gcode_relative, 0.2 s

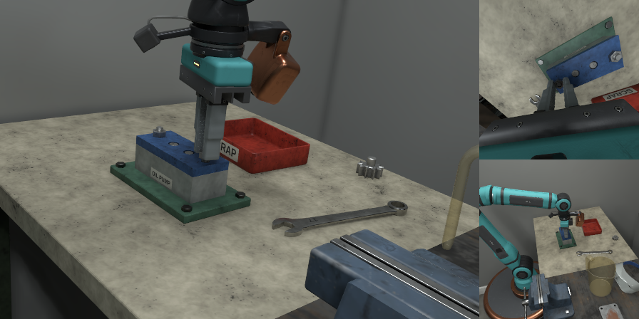R 386 -33 81, 0 0 -100, 25 97 0, 16. Camera -76 -586 339, 64 68 -35, 75 -65 11

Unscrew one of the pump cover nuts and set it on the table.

G91 G1 X0.0 Y0.0 Z0.0 A0.0 B0.0 C24.1 S0.3
